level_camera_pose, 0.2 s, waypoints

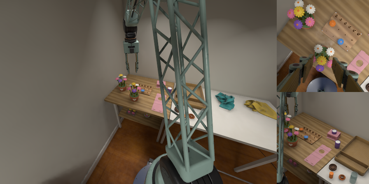R -55 395 794, 2 100 -1, 99 -2 16, 56. Base. Head -28 40. Camera 740, 0 64 77, 100 0 0
R486599448502600499599498516056 B500500500 E500500

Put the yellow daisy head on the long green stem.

done
